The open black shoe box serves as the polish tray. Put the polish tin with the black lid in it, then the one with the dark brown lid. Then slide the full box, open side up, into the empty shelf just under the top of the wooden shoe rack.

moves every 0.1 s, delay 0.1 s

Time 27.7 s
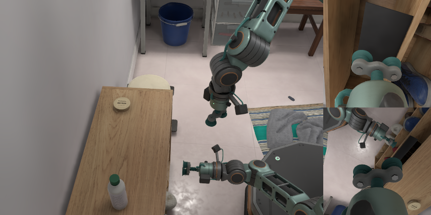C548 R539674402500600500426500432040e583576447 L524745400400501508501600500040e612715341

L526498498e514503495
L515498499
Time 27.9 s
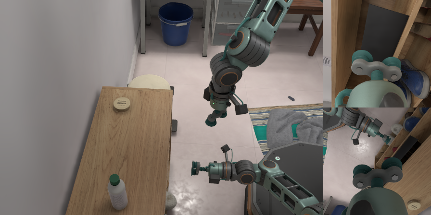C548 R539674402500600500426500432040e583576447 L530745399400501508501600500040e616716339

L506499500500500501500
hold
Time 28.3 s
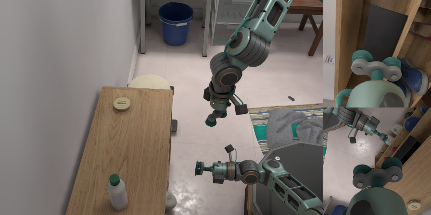C548 R539674402500600500426500432040e583576447 L531744399400500508500600500040e617716339

hold
hold
L500501500
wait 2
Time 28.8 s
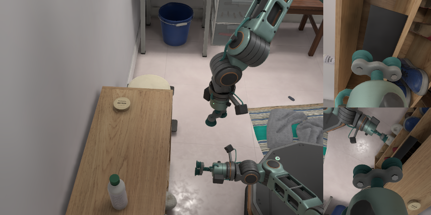C548 R539674402500600500426500432040e583576447 L531744399400500508500600500040e616716339

hold
hold
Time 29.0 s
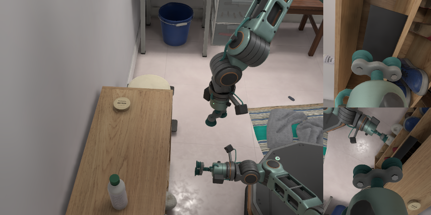C548 R539674402500600500426500432040e583576447 L531744399400500508500600500040e616716339

hold
hold
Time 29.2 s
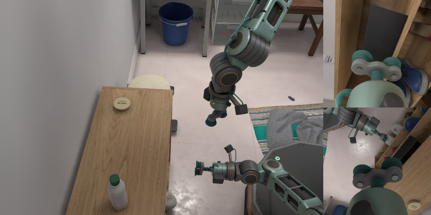C548 R539674402500600500426500432040e583576447 L531744399400500508500600500040e616716339

hold
hold
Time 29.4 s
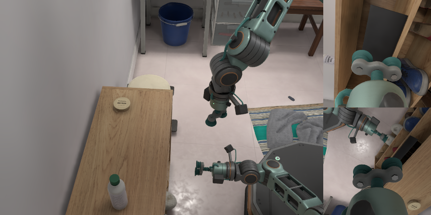C548 R539674402500600500426500432040e583576447 L531744399400500508500600500040e616716339

done
